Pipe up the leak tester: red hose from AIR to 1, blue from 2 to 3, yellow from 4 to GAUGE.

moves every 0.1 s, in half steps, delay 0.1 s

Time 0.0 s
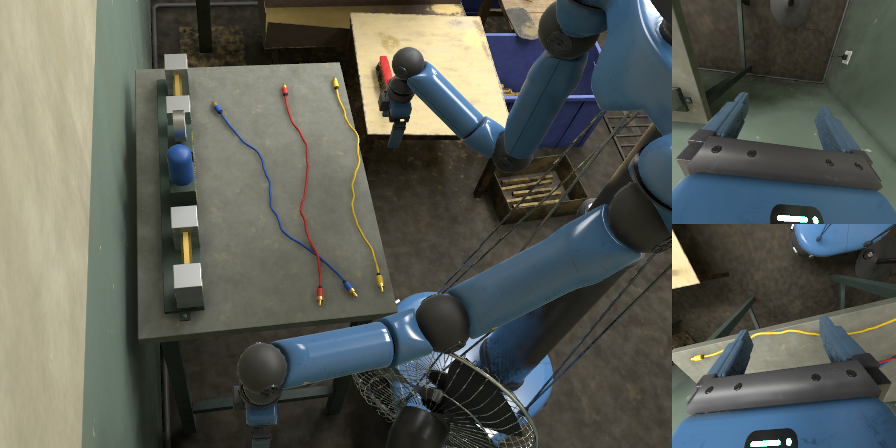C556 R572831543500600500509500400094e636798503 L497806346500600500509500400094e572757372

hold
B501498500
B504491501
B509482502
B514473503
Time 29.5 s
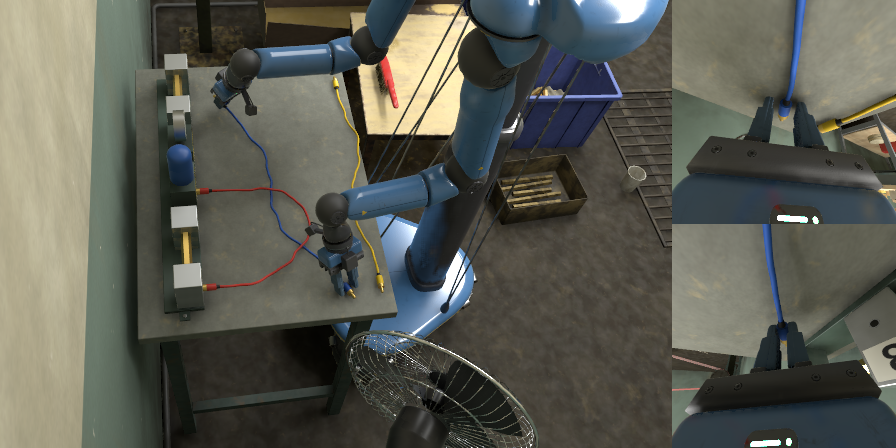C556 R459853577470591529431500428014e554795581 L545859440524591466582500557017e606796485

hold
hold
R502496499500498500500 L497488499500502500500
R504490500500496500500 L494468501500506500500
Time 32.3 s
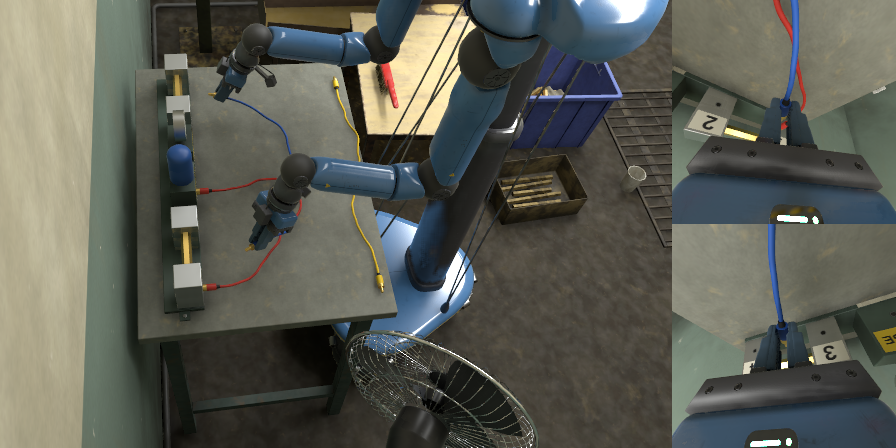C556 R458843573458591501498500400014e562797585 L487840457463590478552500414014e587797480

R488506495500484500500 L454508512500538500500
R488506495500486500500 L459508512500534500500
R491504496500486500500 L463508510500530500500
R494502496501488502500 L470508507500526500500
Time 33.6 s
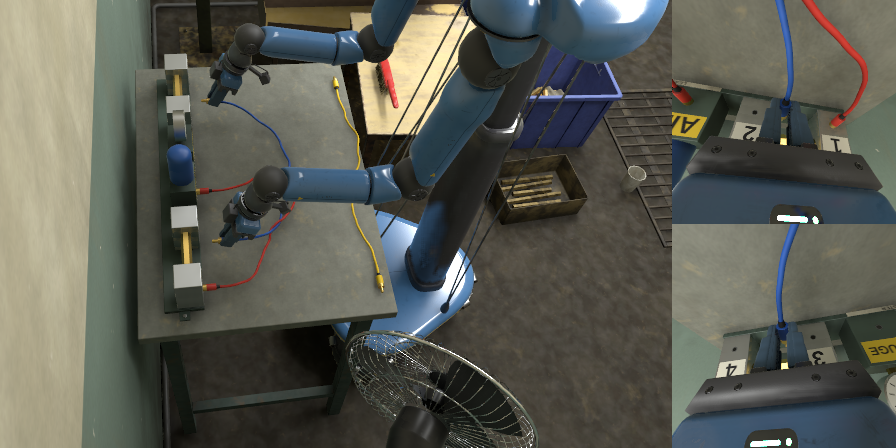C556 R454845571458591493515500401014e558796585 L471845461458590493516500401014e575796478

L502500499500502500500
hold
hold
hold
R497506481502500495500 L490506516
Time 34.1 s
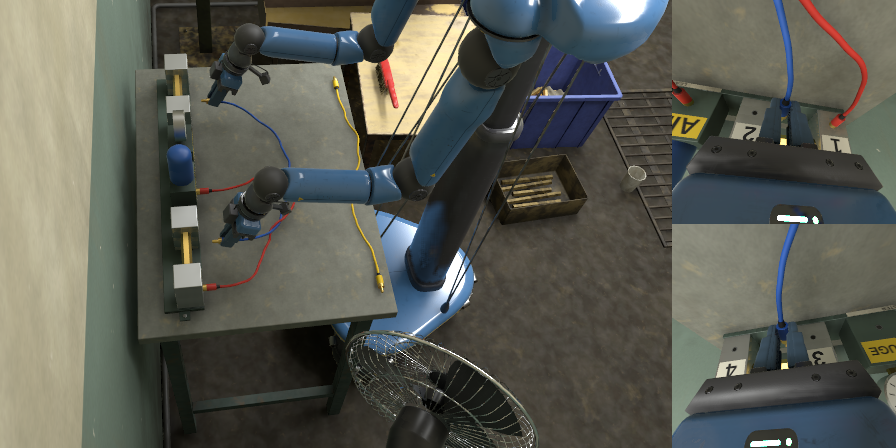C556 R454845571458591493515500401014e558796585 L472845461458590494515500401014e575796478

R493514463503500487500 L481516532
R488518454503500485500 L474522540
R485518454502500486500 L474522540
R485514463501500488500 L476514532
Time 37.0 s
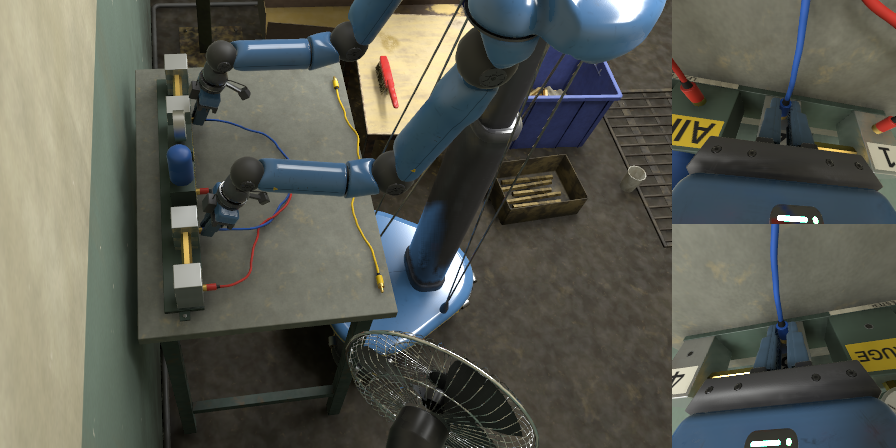C556 R445850558470595495515500401014e541791579 L459850471458591494515500401014e564793479

R507498501501500497518 L506500499500500500518
hold
R510500502500500500500 L509500500
hold
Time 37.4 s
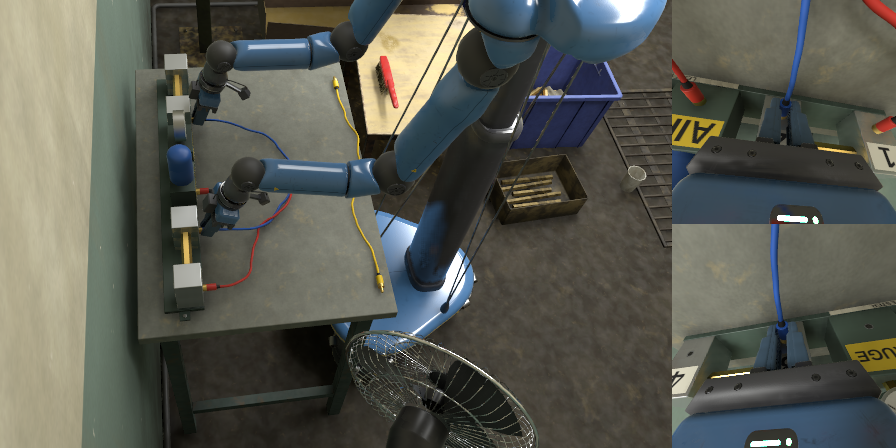C556 R445850558470595496515500401014e542791579 L459850471458590494515500401018e565794479

hold
hold
R503496501 L503498501
R513482504 L516484501
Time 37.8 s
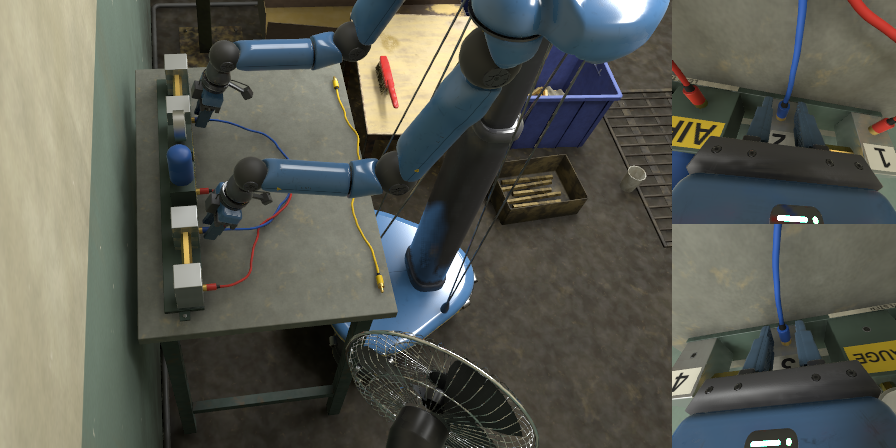C556 R447850558470595496515500401032e542791579 L461850471458590494515500401032e565794479

R530466510 L536468500499498498500
R553458520500510500500 L558460495500488500500
R569458530501524502500 L575460493500476500500
R575466533504532503500 L582468489500468500500
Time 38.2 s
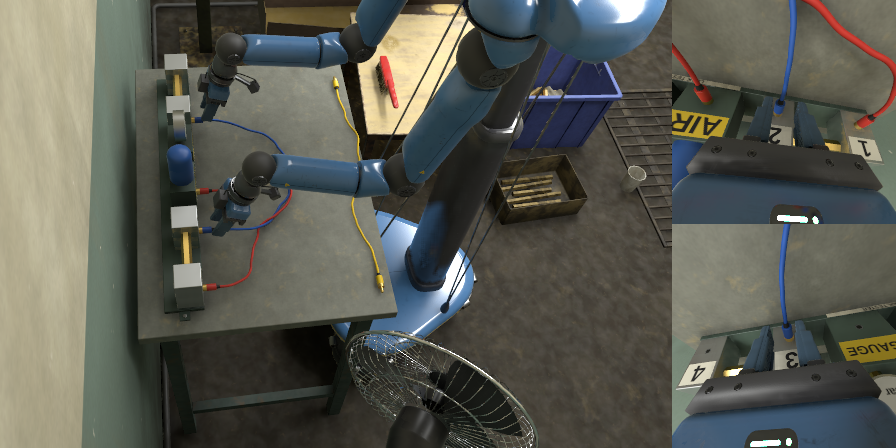C556 R455843561470595497510500400032e553795581 L470843470459591491522500402032e576796480

R574476534504536503500 L580478486500466500500
R572486535501536502500 L578486485500464500500
R570490536501536502500 L578490485499462498500
R573492537503538501500 L579492484499462498500
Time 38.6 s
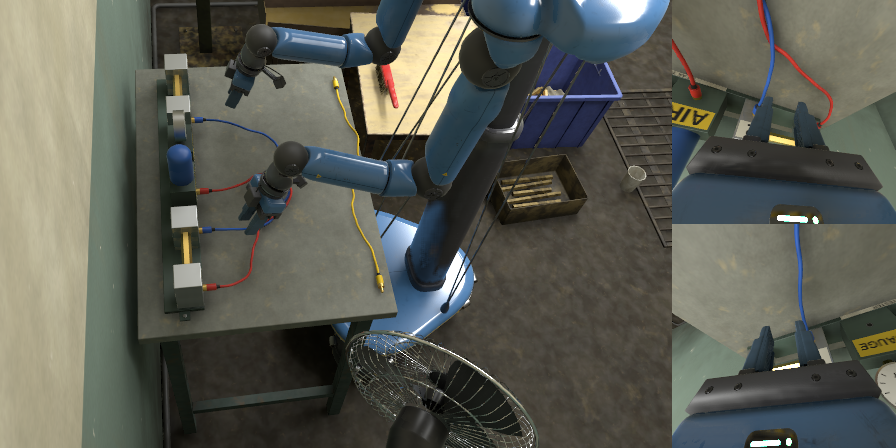C556 R471838569468595507483501401032e568797585 L488838468462591480547500412032e590798480

R575492536504538503500 L581492483500462500500
R575494536504536503500 L582494485500462500500
R575496536503536501500 L582496485500464500500
R575498538503536501500 L583498482499464498500
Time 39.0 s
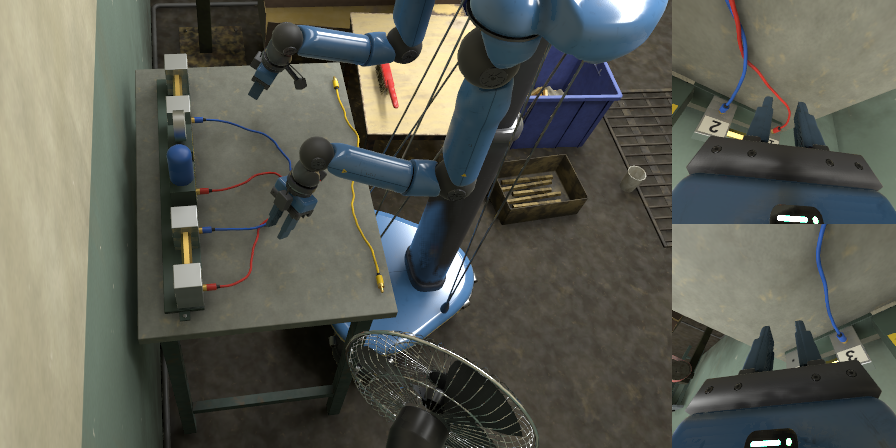C556 R488836577470594518456503410032e582797589 L506837464470591471570500429032e604797480

R575500538504536503500 L581500483499462498500
R575504536502538504500 L581502483500462500500
R573504537502538504500 L582504485500464500500
R575504538503536501500 L582504485500464500500
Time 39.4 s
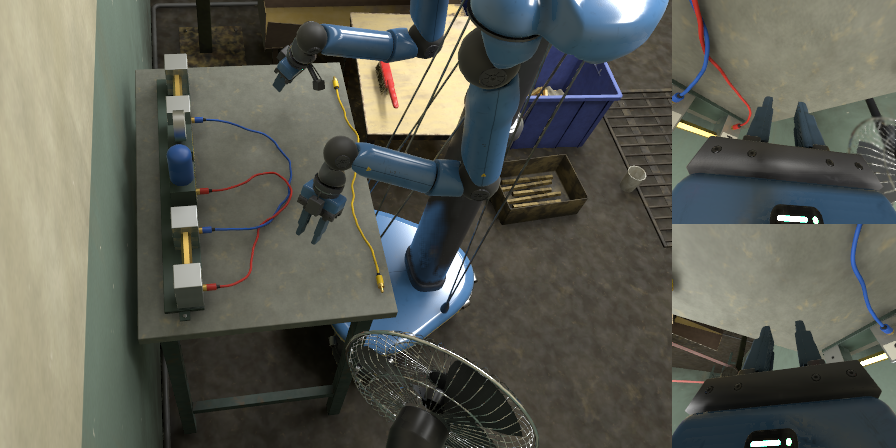C556 R504836585474593527432503426032e596795594 L524837461479591463587500451032e617794479

R575506538503536501500 L583506482499462498500
R575508536504536503500 L583508482499462498500
R575510536502536504500 L582510485500464500500
R575512536501536502500 L580512486500464500500
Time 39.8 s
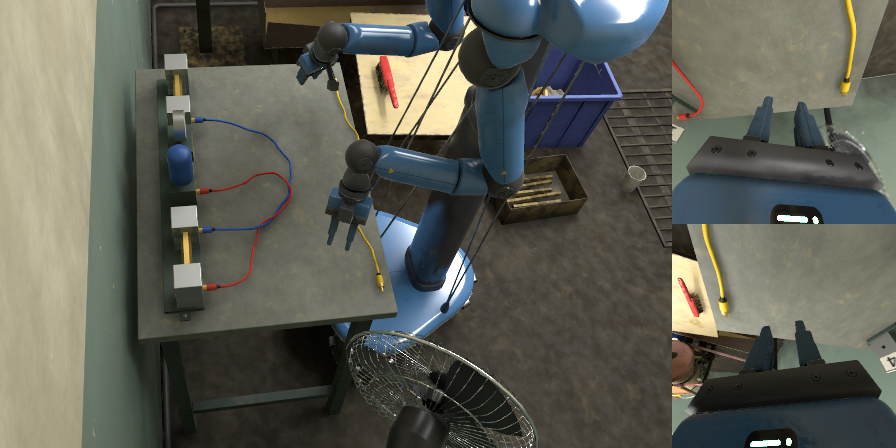C556 R521838593481592535415502448032e610790598 L542839457491591459597500478032e629790480

R575514536503536501500 L580514486499464498500
R568518533503534501500 L576516486499466498500
R560520530502532504500 L566518489500468500500
R545520522501526502500 L547520492500474500500
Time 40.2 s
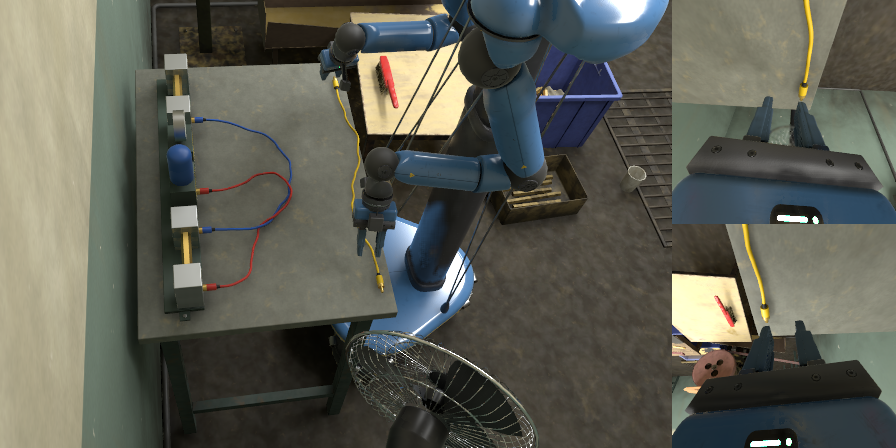C556 R537841601489591540404501472032e621784600 L559842454502591458600500504032e639784483

R529520512502516499500 L529520494500484500500
R512514505502508499500 L514514497500492500500
hold
hold
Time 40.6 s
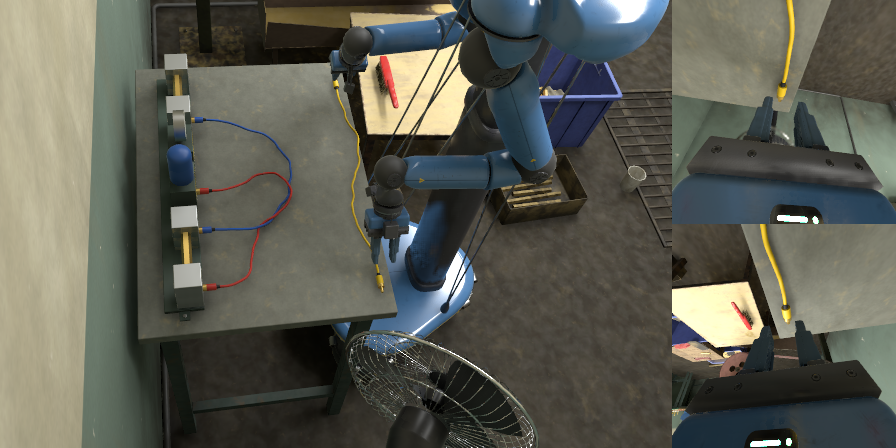C556 R542845603494591542401501483032e622783600 L565845453507591458599500515032e641783485

R500500500
L500500500
hold
R500502500 L499502498
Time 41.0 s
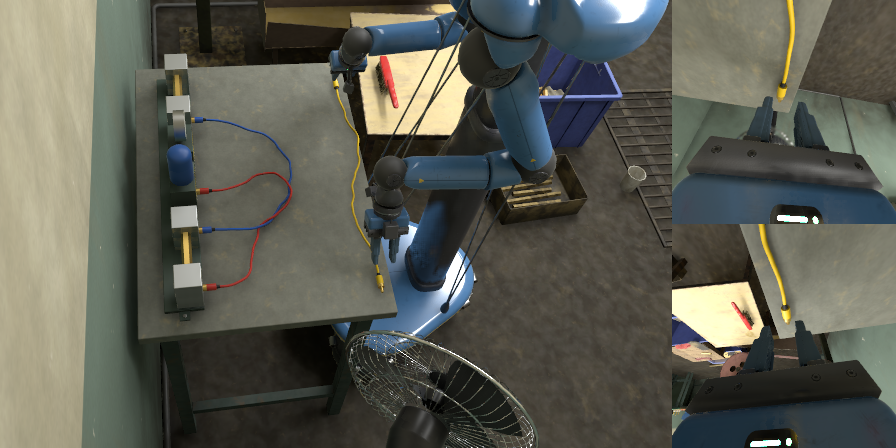C556 R542845603494591542401501483032e622783600 L565845453506591458599500515032e641783485

R496516505500502500500 L498514492
R492530511 L497528486
R492542515499502503500 L497540481
R494546519499502503500 L500546478
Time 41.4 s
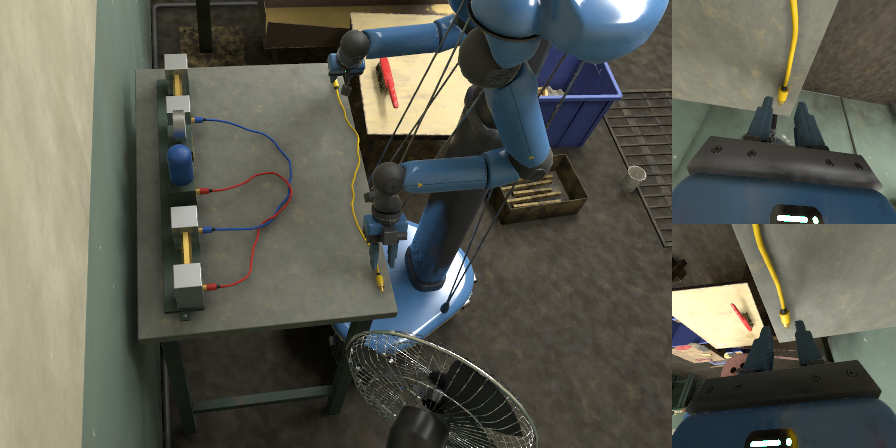C556 R541851606494591542401500484032e622784596 L565851450507591458599500515032e638784489

R496540518 L502542481
R497532515 L502532486500500500500
R498522510 L502520490
R500512504 L501512493
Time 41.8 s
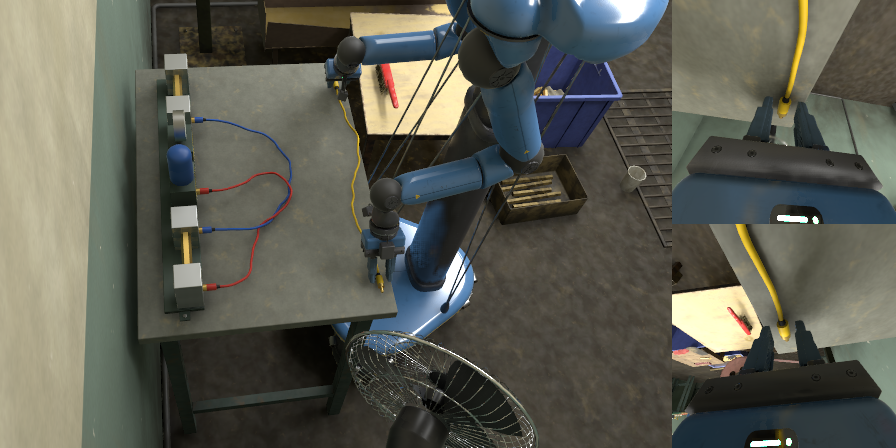C556 R540858609493591542401500485032e621785590 L565859447507591458599500515032e635785493

R499504503
hold
R500500500
hold
R502500499500500500468 L500500500500500500468
hold
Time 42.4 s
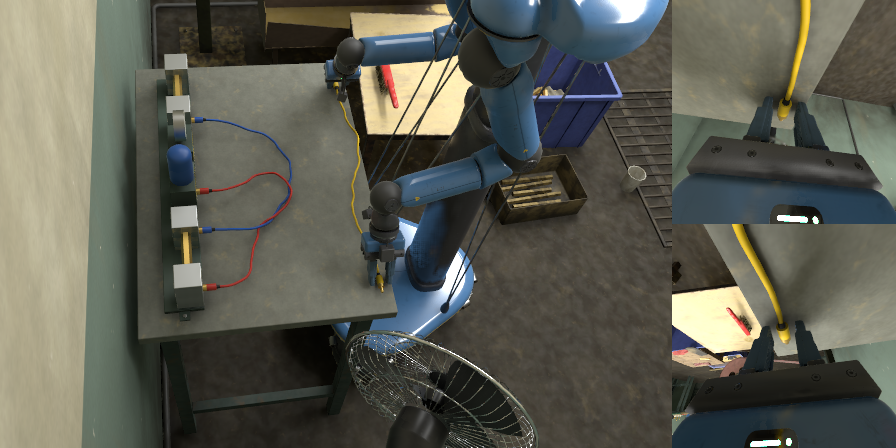C556 R540859609493591542401500485032e621785590 L565859446507591458599500515032e635786494

hold
hold
hold
hold
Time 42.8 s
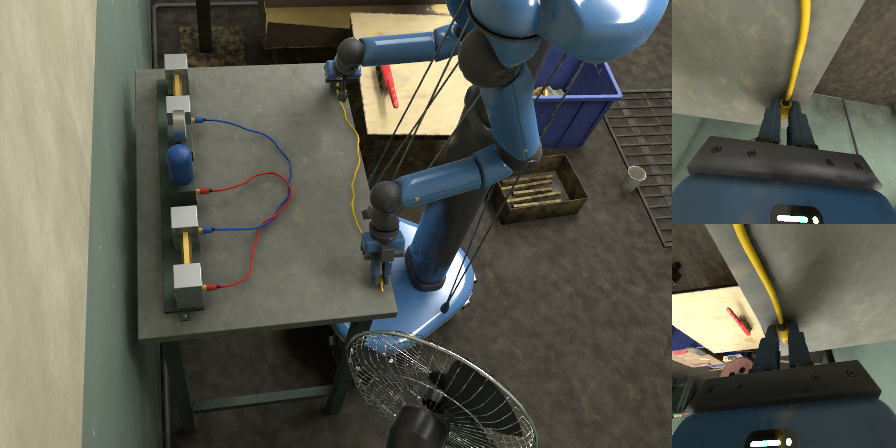C556 R540859609493591542401500485015e621785590 L565859446507591458599500515014e635786494

R498496501 L498494501
R494476501500498500500 L494474505
R485456501500494500500 L486452512500504500500
R470448502500482500500 L466442526500516500500
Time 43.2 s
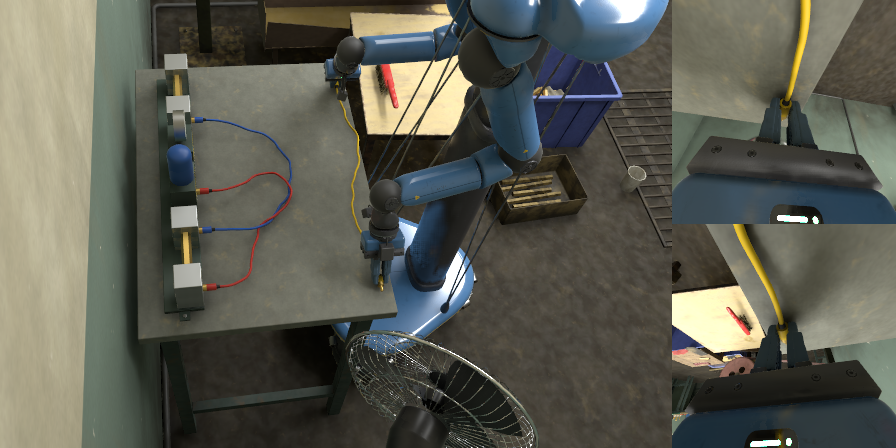C556 R539856609493591542401500483014e621785590 L564856447506591458599500515014e636785492

R453448501500470500500 L447442541500530500500
R441456503500464500500 L433452550502536499500
R435464504500464500500 L427462555502536499500
R429472502500466500500 L423472560500536500500
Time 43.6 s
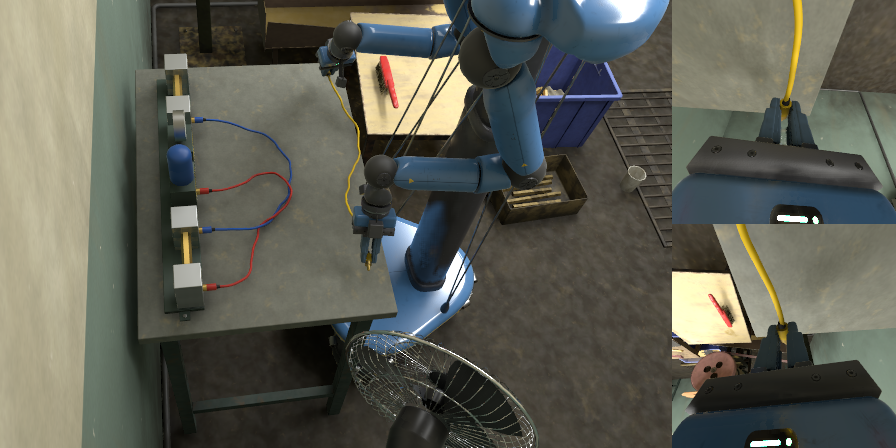C556 R528845610484591539408500462014e617788586 L552844456497591458600500493014e632788478

R428478503500466500500 L421478561500536500500
R428484503500464500500 L421482561502536499500
R428486503501464502500 L424486561502536499500
R429488502501464502500 L424490561500536500500
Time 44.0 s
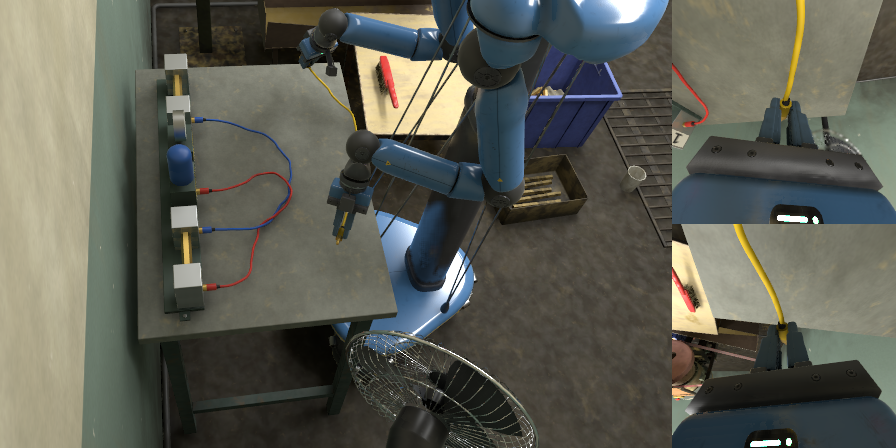C556 R512841610474591533421500439014e606792584 L535839470486591460594499466014e618793473

R429490502500464500500 L421492561501536502500
R427494502500464500500 L421494561501536502500
R426494500500464500500 L421496561502536499500
R428496501500466500500 L421498561502536499500
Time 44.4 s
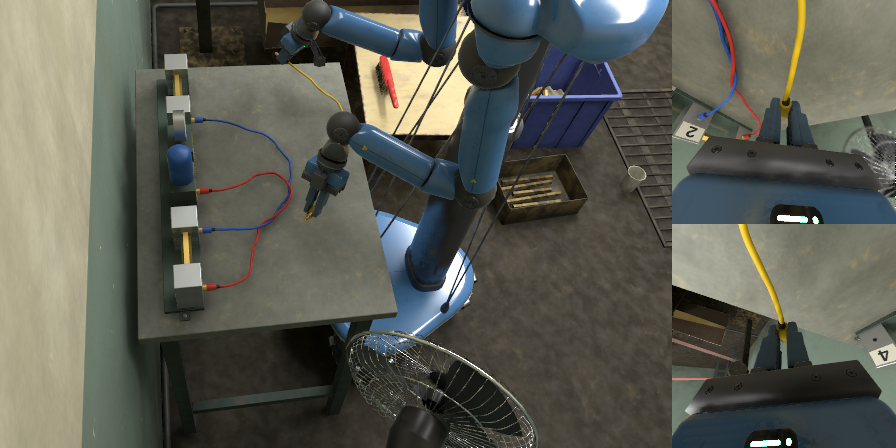C556 R496839611466591525441500419014e593796584 L517838483476591465581499441014e603797476

R428500501500466500500 L419500562501536502500
R428500501500464500500 L419502562501536502500
R430502500500464500500 L421504561500536500500
R429504498500466500500 L422504558500536500500
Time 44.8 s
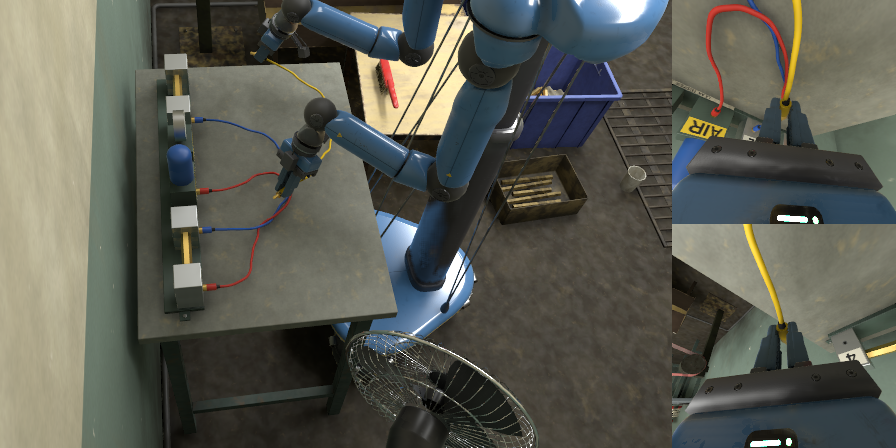C556 R480839611461591515465500406014e579798586 L499838497467591474562499421014e589798481

R429504498500466500500 L421506556503536501500
R431506497500464500500 L419510557503536501500
R431508497498464501500 L420512554500536500500
R436510497498468501500 L424512550500534500500
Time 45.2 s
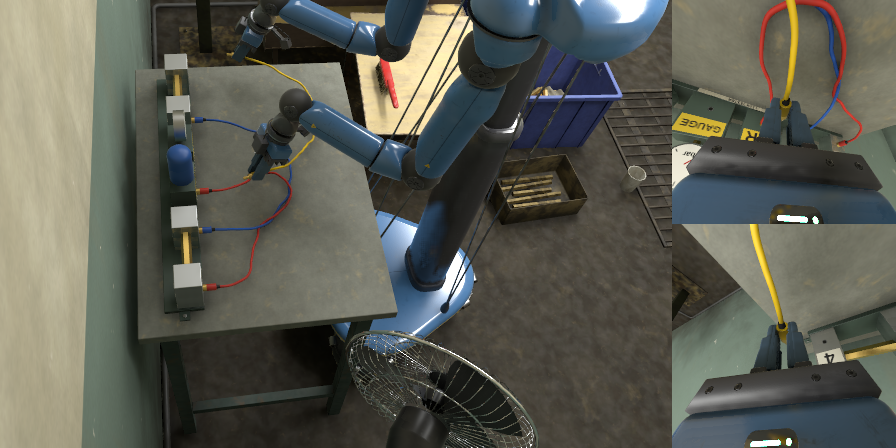C556 R465841610458591504491500400014e564797590 L481840510461591484538500407014e575796488

R443512498500470500500 L431512544503530501500
R453512497501474502500 L440514533501524502500
R461510495501482502500 L453514522501516502500
R471508497500490500500 L468512512500510500500
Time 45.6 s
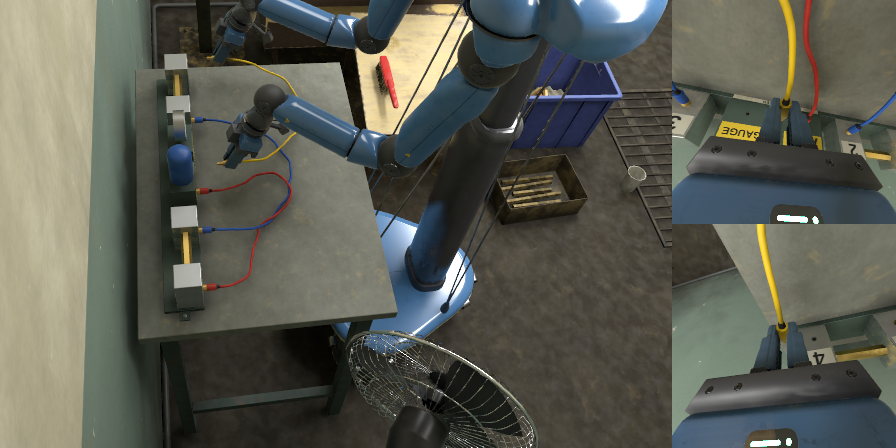C556 R453843610458591495511500401014e555795592 L468843518459591491519500402014e566793491

R480506497 L480508506500504500500
R490504498 L489504501
hold
hold
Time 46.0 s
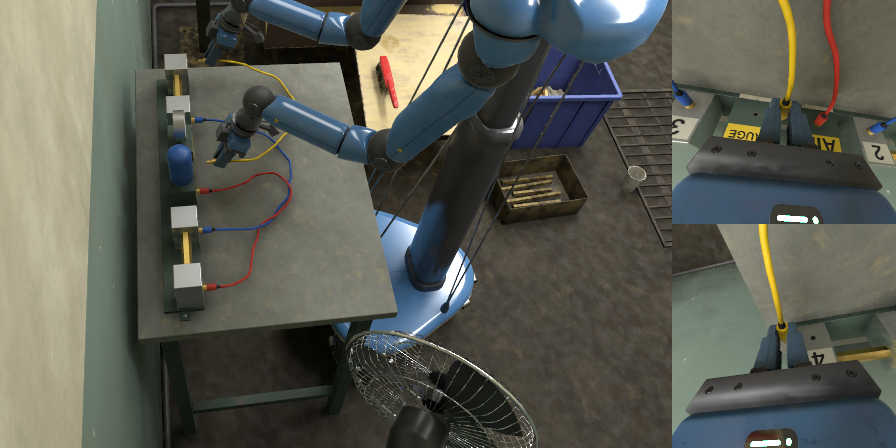C556 R448845609458591493515500401014e550794593 L462845520458591494515500401014e561791493

hold
hold
R497508481 L490508516
R493514463 L481514532
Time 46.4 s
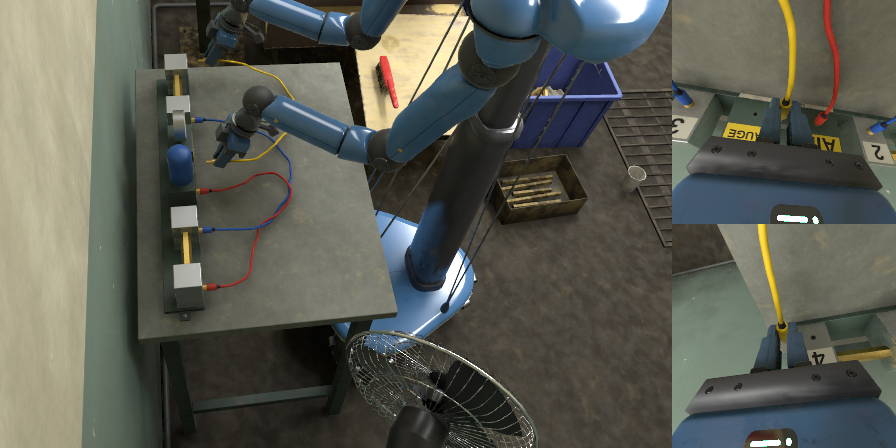C556 R448845609458591494515500401014e550794593 L462845520458591494515500401014e560791494

R488518454501500497500 L475516540
R485516454 L474518540502500499500
R487512462 L475514531
R489506474 L480506519
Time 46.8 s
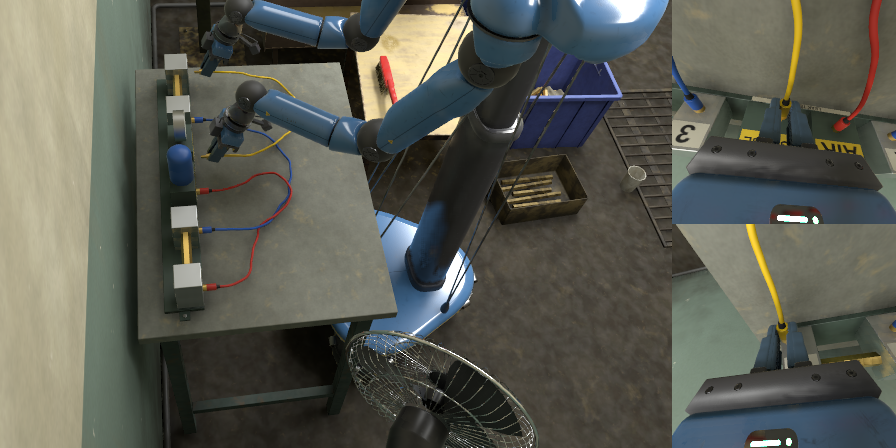C556 R446849599460591494515500401014e549794591 L457850528459591494515500401014e552786499

R489502488 L486502507
R488498495 L489500501
R486498498 L487498497
R487500497 L487498497
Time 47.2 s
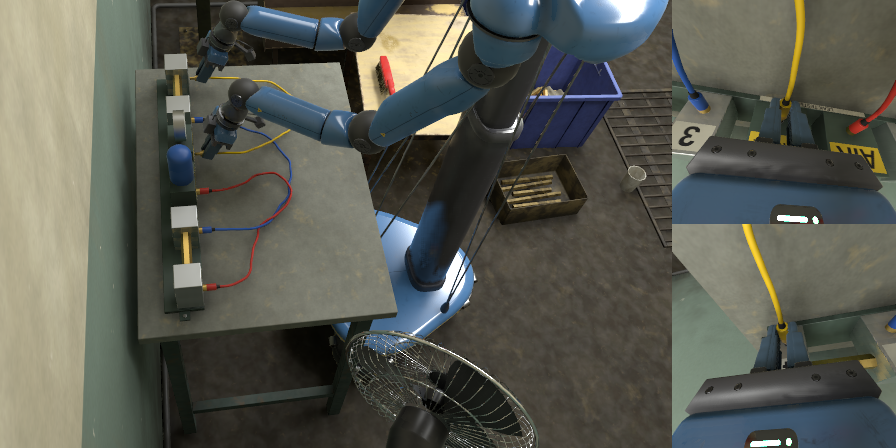C556 R443850596459591494515500401014e546793590 L453850530459591494515500401014e549784500

R493498499 L493500499
R496498500
hold
L497498499
